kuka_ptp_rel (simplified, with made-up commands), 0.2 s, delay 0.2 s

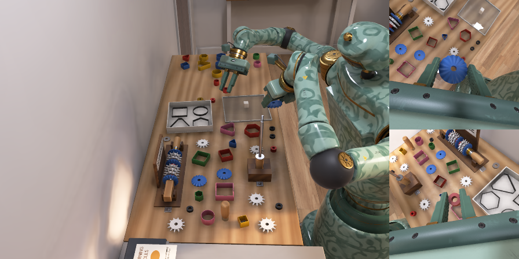R joints 92 78 -58 119 -96 74 -32, 530 -271 211, 44 55 -71, 78 -63 0, 21. L joints 122 27 -66 117 132 -94 -126, 420 -20 301, 16 -53 -83, -95 -31 1, 54. Torso joints 178. Base. Camera 725 907 937, -4 -79 -61, -99 10 -6

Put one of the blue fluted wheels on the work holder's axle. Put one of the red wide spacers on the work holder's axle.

R: PTP_REL {A1 -0.03, A2 -0.18, A3 -0.07, A4 -0.22, A5 -0.08, A6 0.04, A7 -0.07}
R: GRIP(0.0)
L: PTP_REL {A1 -0.15, A2 0.00, A3 -0.03, A4 -0.16, A5 -0.04, A6 -0.02, A7 -0.19}
L: GRIP(43.6)
SET_base({forward 2.3, left 0.7, turn_left 2.17})
